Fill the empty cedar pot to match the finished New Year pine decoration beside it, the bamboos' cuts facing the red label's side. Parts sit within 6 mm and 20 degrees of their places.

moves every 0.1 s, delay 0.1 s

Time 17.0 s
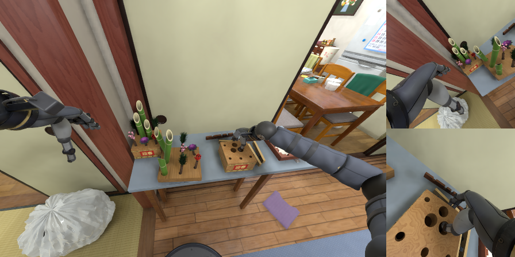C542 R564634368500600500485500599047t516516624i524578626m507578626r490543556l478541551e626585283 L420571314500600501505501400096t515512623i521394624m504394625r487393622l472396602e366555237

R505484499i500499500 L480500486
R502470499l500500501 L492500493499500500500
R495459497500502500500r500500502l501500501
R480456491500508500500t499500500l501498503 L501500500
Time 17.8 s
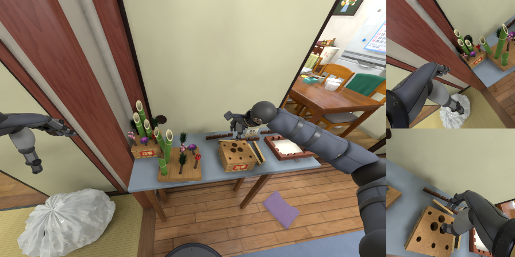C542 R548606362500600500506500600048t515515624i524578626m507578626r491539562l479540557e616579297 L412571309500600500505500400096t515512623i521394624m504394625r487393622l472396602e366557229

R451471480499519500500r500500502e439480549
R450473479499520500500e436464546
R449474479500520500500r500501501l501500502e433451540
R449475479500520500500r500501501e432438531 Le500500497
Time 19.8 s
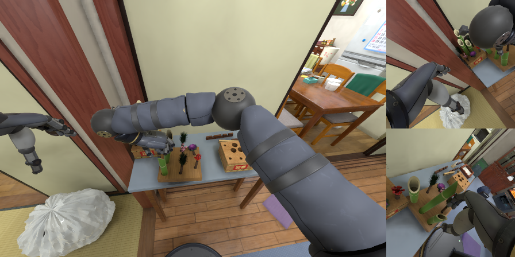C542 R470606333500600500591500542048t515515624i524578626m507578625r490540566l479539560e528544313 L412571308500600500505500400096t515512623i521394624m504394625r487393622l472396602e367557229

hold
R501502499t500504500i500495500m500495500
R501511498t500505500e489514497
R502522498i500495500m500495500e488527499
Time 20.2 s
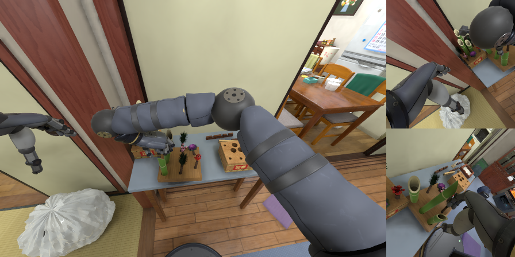C542 R470607333500600500591500542044t515517624i524575626m506576626r490540566l479539560e527546313 L412571308500600500505500400096t515512623i521394624m504394625r487393622l472396602e366557229

R502532499t500504500i500494500m500495500e490537499
R502535499t500504500i500494500m500495500e489535497
R502528498t500504500i500494500m500495500e488525494
R502518498t500504500i500494500m500494500e487515494
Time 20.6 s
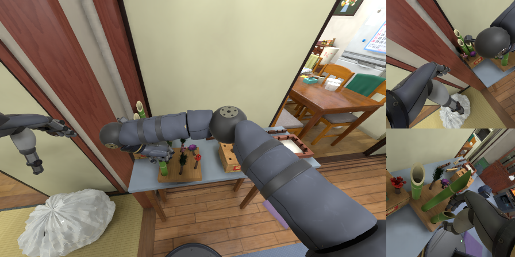C542 R470620332500600500591500542032t515522624i524568626m506569626r490540566l479539560e527560314 L412571308500600500505500400096t515512623i521394624m504394625r487393622l472396602e366557229

R502508499t499504500i500494500m500494500e489507495 Le500501497
Rt499504500i500494500m500494500
R502501498t500505500i500494500m500494500
Rt501504499i499498499m500498499
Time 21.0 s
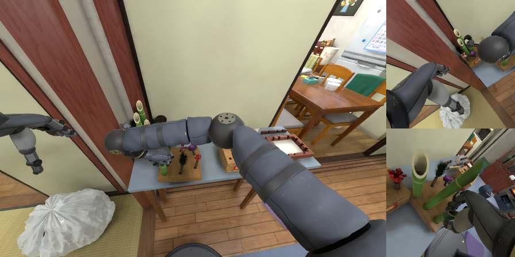C542 R470622333500600500591500542023t515525625i524562626m506563626r490540566l479539560e527561314 L412570308500600500505500400096t515512623i521394624m504394625r487393622l472396602e366557229

Rt501512497i499495498m500496497r500501498l500500498
Rt502519495i498493497m499493496r500500497
Rt502520494i498491497m499492496l500500497
R502499499i498489497m499490497r500500497
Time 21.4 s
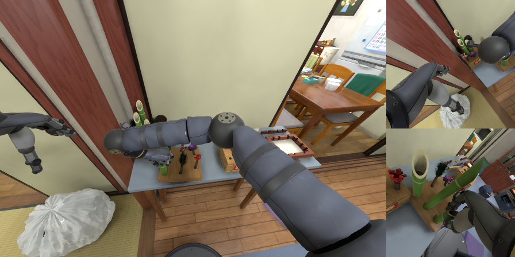C542 R470623333500600500591500542020t515527624i524562626m506563625r491540564l479539558e527561314 L412571308500600500505500400096t515512623i521394624m504394625r487393622l472396602e366557229

R502492499r500500497l501500498
R502482499r500500497l501501498 L502500499
R502469498r500500497l501501498e491477495
R502457498e488460492
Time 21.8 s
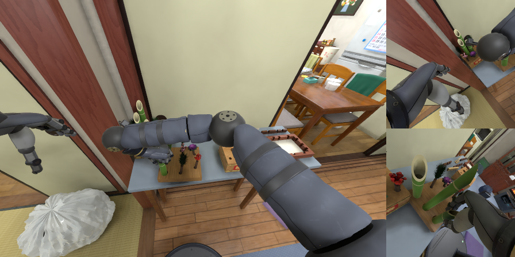C542 R470617333500600500591500542020t515527624i524561626m506562626r491540561l479540555e528556314 L412571308500600500505500400096t515512623i521394624m504394625r487393622l472396602e367556229

R502447498m500491496r499500497l500500498e489452489
R502442498500499500500e489451485
R504440498500497500500t501519495r500501498l500500498e492451483
R509444497500494500500e498455483
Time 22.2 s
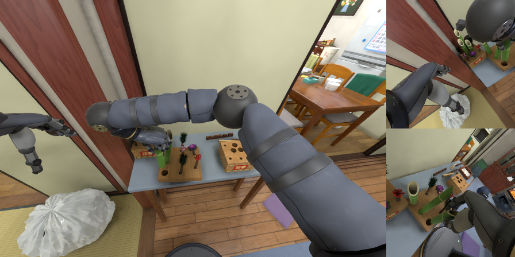C542 R470594333500600500590500544020t515527624i524561626m506562626r490540558l479540553e529534310 L412571308500600500505500400096t515512623i521394624m504394625r487393622l472396602e367557229

R520457495500484500500e516463491
R531472495500473500500r499501499l500501499e533474500
R536484496500468500500e542483504
R537491497500467500500e544483500
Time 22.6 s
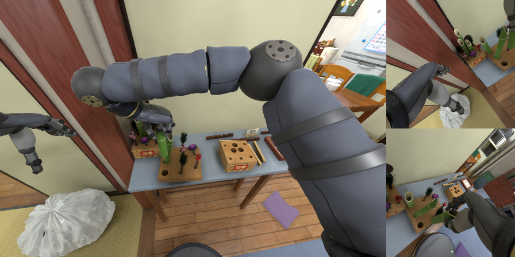C542 R477578331500600500578500563020t515527624i524561626m506562626r490541557l479541552e541522310 L412571308500600500505500400096t515512623i521394624m504394625r487393622l472396602e367557229

R535495497499467500500r500502499e546483496
R534497498499467500500e548491497
R534499500500466500500
R535501502500466500500
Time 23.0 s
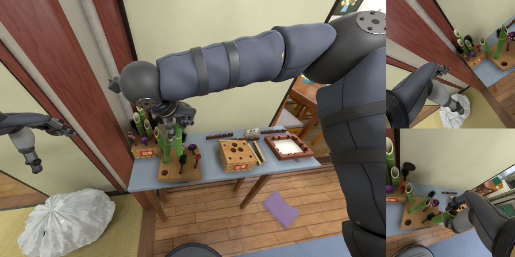C542 R493574331500600500532500595020t515527624i524561626m506562626r490543556l478541551e573516309 L412571309500600500505500400096t515512623i521394624m504394625r487393622l472396602e366557229

R535503503500467500500e553523499
R534503503500467500500e552527496
R534504504500466500500e550527490
R534505505500466500500e547526485
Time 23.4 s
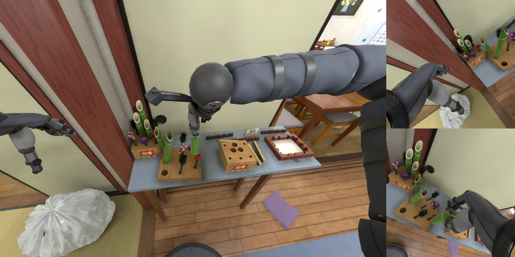C542 R507575332500600500482500598020t515527624i524561626m506562626r490543556l478541551e600527304 L412571309500600500505500400096t515512623i521394624m504394625r487393622l472396602e366557229

R534506506500466500500
R533506507500466500500
R533507508500466500500
R533508509500466500500
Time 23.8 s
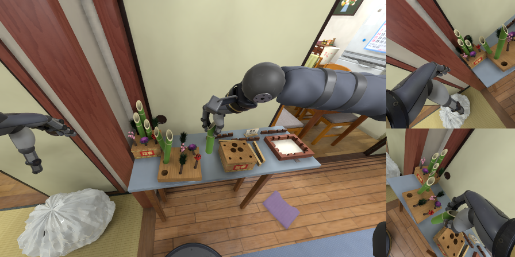C542 R521577335500600499436500577020t515527624i524561626m506562626r490543556l478541551e620541294 L412571309500600500505500400096t515512623i521394624m504394625r487393622l472396602e366557229

R532508510500466500500
R531509511501466500500
R531510512501465500500e497511506
R531511512500465500500
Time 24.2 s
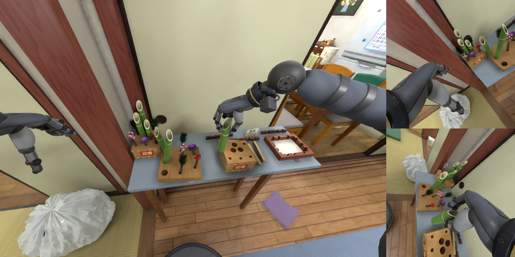C542 R534581340500600500407500537020t515527624i524561626m506562626r490543556l478541551e626550289 L412571309500600500505500400096t515512623i521394624m504394625r487393622l472396602e366557229

R531512513500466500500
R530513514500466500500
R530514515501465500500
R530514516501466500500
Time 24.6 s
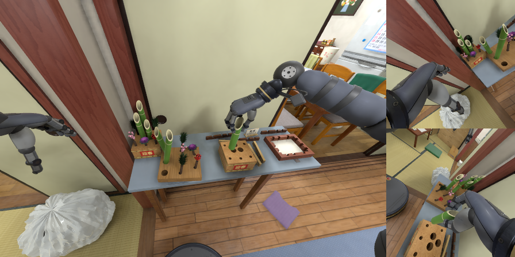C542 R547586346500600499401500487020t515527624i524561626m506562626r490543556l478541551e623555294 L412571309500600500505500400096t515512623i521394624m504394625r487393622l472396602e366557229

R529516518500466500500e469498530
R528518519500466499500e465495531
R526522519501469499500e464499530
R523525517501473499500e465502527
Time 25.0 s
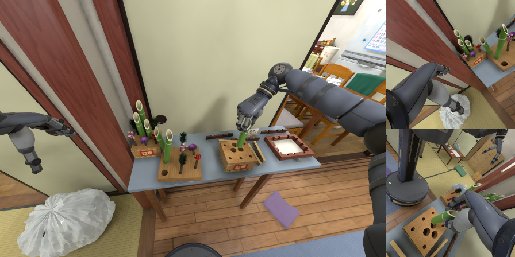C542 R560592354500600499420499441020t514527624i524561626m506562626r490543556l478541551e613556303 L412570309500600500505500400096t515512623i521394624m504394625r487393622l472396602e366557229

R515522511501482499500
R506517504
R503511500501498499500
R502507499
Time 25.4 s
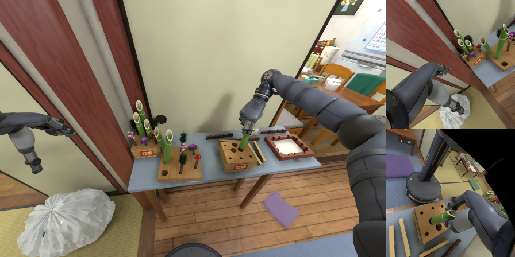C542 R565601359500600499434499425020t514527624i524561626m506562626r490543556l478541551e609558306 L412570308500600500505500400096t515512623i521394624m504394625r487393622l472396602e366557229

hold
hold
hold
R500501498
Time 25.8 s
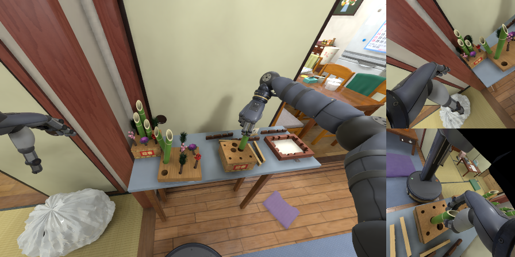C542 R565602359500600500434500425020t514527624i524561626m506562626r490543556l478541551e608559306 L412570309500600500505500400096t515512623i521394624m504394625r487393622l472396602e366557229

R499502497
R499503495
R499504495
R499505496
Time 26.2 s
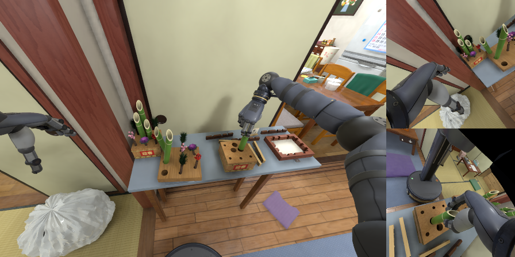C542 R564603358500600500434500425020t514527624i524561626m506562626r490543556l478541551e609559306 L412570309500600500505500400096t515512623i521394624m504394625r487393622l472396602e366557229

R500505498
R501506498
R501507499
R502507499
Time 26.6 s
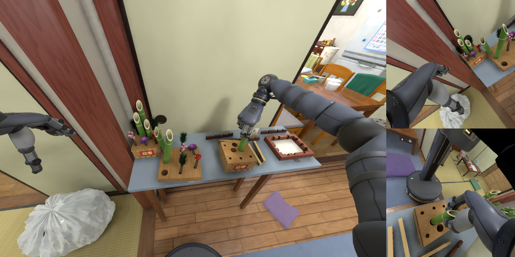C542 R563605357500600500434500425020t514527624i524561626m506562625r490543556l478541551e609560306 L412570309500600500505500400096t515512623i521394624m504394625r487393622l472396602e366557229

R502507499
R501500499
R501500499 L502501500
hold
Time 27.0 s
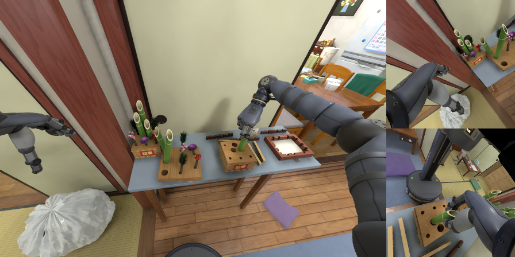C542 R563605358500600500434500425020t514527624i524561626m506562625r490543556l478541551e609560306 L412570309500600500505500400096t515512623i521394624m504394625r487393622l472396602e366557229

hold
hold
hold
R502497498
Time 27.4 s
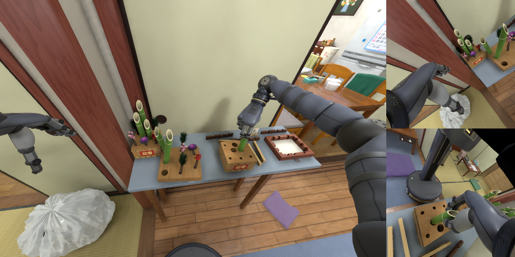C542 R564605358500600500434500425020t514527624i524561626m506562625r490543556l478541551e609560306 L412571309500600500505500400096t515512623i521394624m504394625r487393622l472396602e366557229

R501493498
R501493498
R501496499
hold
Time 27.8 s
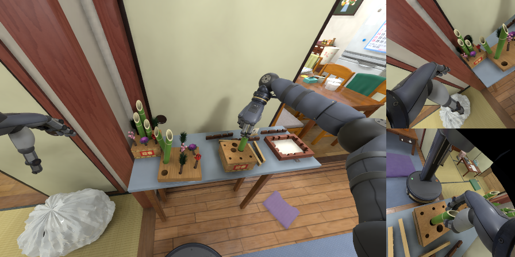C542 R564602357500600500434500425020t514527624i524561626m506562625r490543556l478541551e610559306 L412571308500600500505500400096t515512623i521394624m504394625r487393622l472396602e366557229

hold
Rt503520494i498489496m500492497
hold
hold
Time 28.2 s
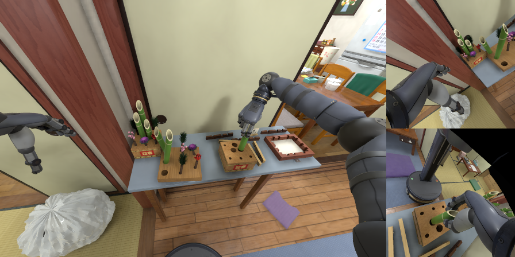C542 R564602357500600500434500425020t515527624i524561626m506562625r490543556l478541551e609559306 L412571308500600500505500400096t515512623i521394624m504394625r487393622l472396602e366557229

R501502499
R502504500
R502506500
R502507500
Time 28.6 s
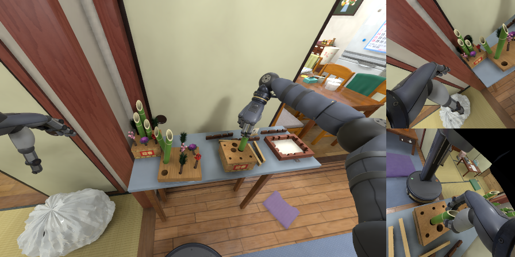C542 R564603358500600500434500425020t515527624i524561626m506562625r490543556l478541551e609560306 L412571309500600500505500400096t515512623i521394624m504394625r487393622l472396602e366557229

R501507499
R501506498
R501506498
R502507499
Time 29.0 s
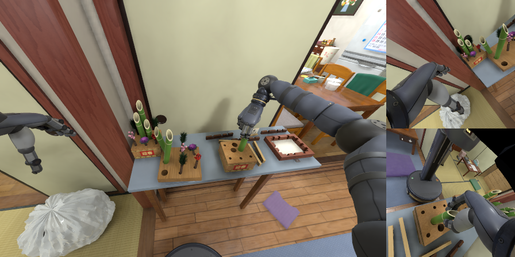C542 R564606358500600500434500425020t515527624i524561626m506562625r490543556l478541551e609561306 L412571308500600500505500400096t515512623i521394624m504394625r487393622l472396602e366557229

R501507499
R501506499
R501506498
R501506498
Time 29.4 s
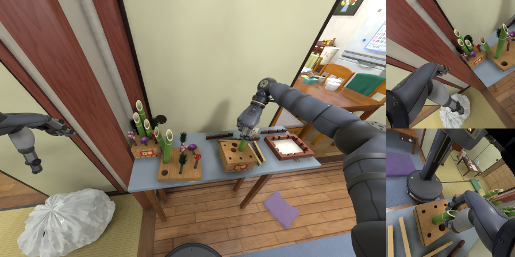C542 R564608358500600500434500425020t515527624i524561626m506562625r490543556l478541551e609562306 L412571308500600500505500400096t515512623i521394624m504394625r487393622l472396602e366557229

R501507499
R501507499
R501507499
R501506499
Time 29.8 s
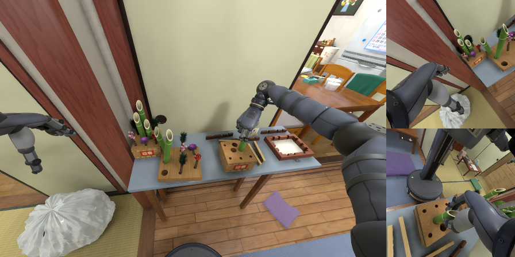C542 R564611358500600500434500425020t515527624i524561626m506562625r490543556l478541551e609563306 L412571308500600500505500400096t515512623i521394624m504394625r487393622l472396602e366557229

R501506498
R501506498
R501506499
R501507499
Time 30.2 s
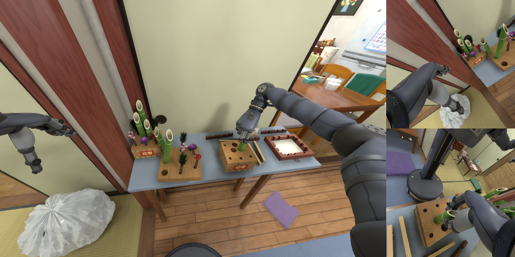C542 R564613358500600500434500425020t515527624i524561626m506562625r490543556l478541551e609564306 L412571308500600500505500400096t515512623i521394624m504394625r487393622l472396602e366557229

R501507498
R501505498
R501503499
hold
hold
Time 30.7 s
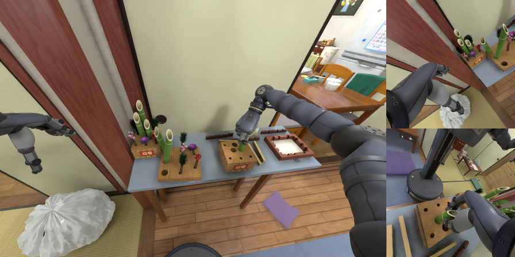C542 R564615358500600500434500425020t515526624i524561626m506562626r490543556l478541551e609565306 L412571309500600500505500400096t515512623i521394624m504394625r487393622l472396602e366557229

Rt502516496i498491497m500494498
Rt501506499i499497499m500498499
Rt500499500i500501500m500501500
Rt500498500i500502500m500502500
Rt500497500i500503500m500503500
Rt500496500i500504500m500504500
Rt500490500i500513500m500512500r500499502l500499503
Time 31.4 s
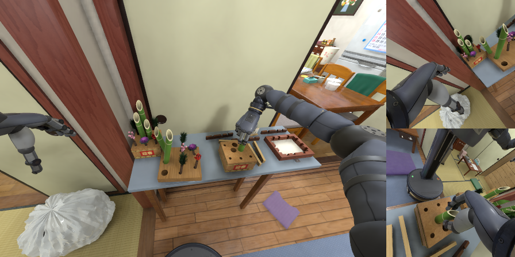C542 R564615358500600500434500425027t515523625i524565626m506566626r490543556l478541551e609565306 L412571308500600500505500400096t515512623i521394624m504394625r487393622l472396602e366557229

Rt500486500i500518500m500517500r500498506
Rt500491500r500499504l501497504
Rl501499505
Rr500498504
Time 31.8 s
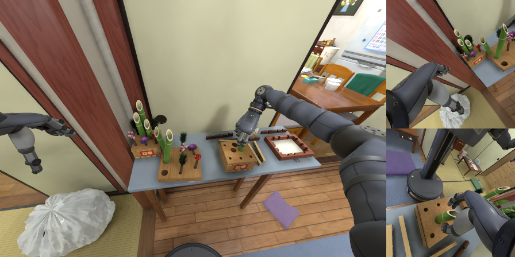C542 R564615358500600500434500425056t515511625i524582626m506582626r490541561l479539556e609565306 L412571308500600500505500400096t515512623i521394624m504394625r487393622l472396602e366557229

hold
R501500499l500500502
R501493499r500500502e491490507
R501484499e491489507
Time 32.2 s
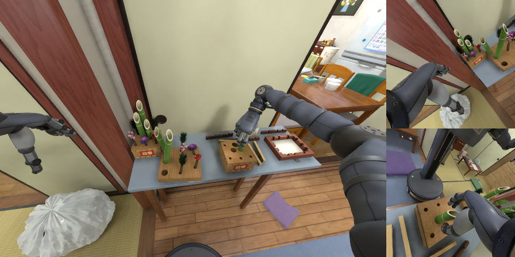C542 R564614358500600500434500425056t515511625i524582626m506583626r490539565l479539559e609564306 L412571308500600500505500400096t515512623i521394624m504394625r487393622l472396602e366557229

R501470498r500501501e492486506
R499460498r500501501e490481508
R484459501499504501500e481481513
R464467504498508502500e472484518
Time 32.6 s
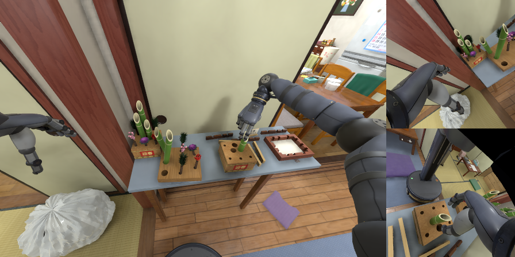C542 R561599358500600499432499426056t515511625i524582626m506583626r490540566l479539559e608558307 L412571309500600500505500400096t515512623i521394624m504394625r487393622l472396602e366557229

R450479506498511502500
R444489507498512502500
R442498507497513503500
R442502507498513503500e461500517
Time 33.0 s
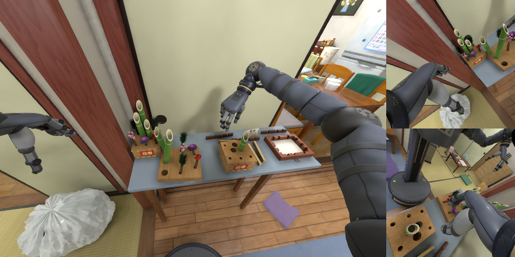C542 R537592362497600496421495439056t515511625i524582626m506583626r490540566l479539559e597557313 L412571309500600500505500400096t515512623i521394624m504394625r487393622l472396602e366557229

R443506507498513503500e460500515
R444508506498513504500e458501516
R444512506499513504500 L502499498
R445516506499513503500
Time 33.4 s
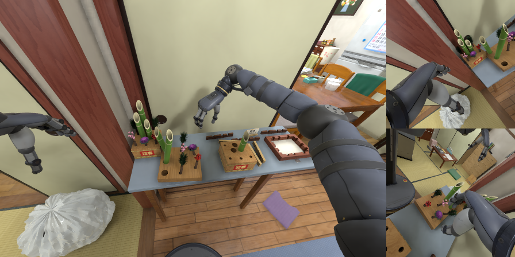C542 R515595365492599493412490454056t515511625i524582626m506583626r490540566l479539559e588558317 L412571308500600500505500400096t515512623i521394624m504394625r487393622l472396602e367557229

R452521505499512503500
R461523504500509503500
R476523503501506502500e472508504
R489520500501503501500e480505502
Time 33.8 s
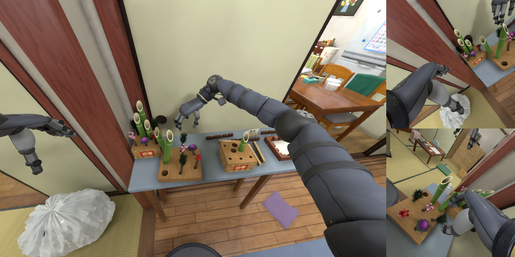C542 R495603367488599493406486468056t515511625i524582626m506583626r490540566l479539559e576563320 L412571308500600500505500400096t515512623i521394624m504394625r487393622l472396602e367557228

R498511499501502501500
R501504498
hold
R501501498
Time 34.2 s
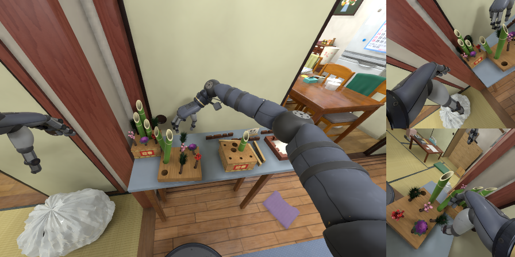C542 R493606368487599494406485470056t515511625i524582626m506583626r490540566l479539559e575564320 L412570308500600500505500400096t515512623i521394624m504394625r487393622l472396602e366557229

hold
R501498499
R502494500499500500500
R503495505495499501500
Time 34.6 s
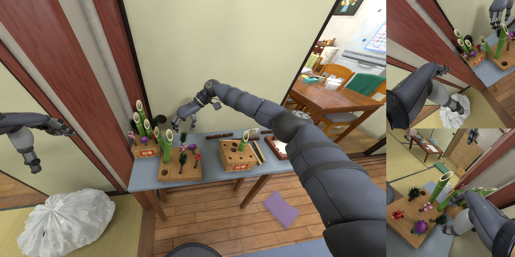C542 R493605368487599494406485470056t515511625i524582626m506583626r490540566l479539559e574563320 L412570308500600500505500400096t515512623i521394624m504394625r487393622l472396602e366557229

R504500509492499502500 L502500499
R503506506494499501500
R502508501497500500500
R502506498
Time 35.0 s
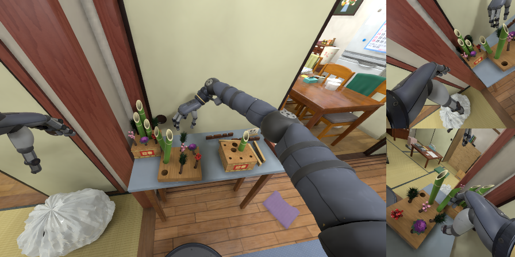C542 R493607371485598485406481471056t515511625i524582626m506583626r490540566l479539559e566565321 L412570308500600500505500400096t515512623i521394624m504394625r487393622l472396602e367557229

hold
hold
hold
R501507496t500503500i500497500m500496500
